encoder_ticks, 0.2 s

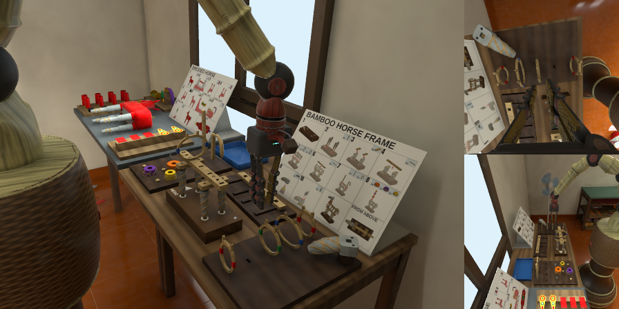R joints 28 22 35 86 1 37 -115, 544 -267 890, -1 1 -100, -100 7 1, 22. Torso joints 251. Base. Camera 109 -818 1320, 48 77 -42, 86 -52 2
2365,2302,2445,3024,2058,2473,744,22,251,0,0,2048

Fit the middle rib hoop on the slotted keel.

2383,2342,2445,2992,2055,2462,676,22,251,0,0,2048
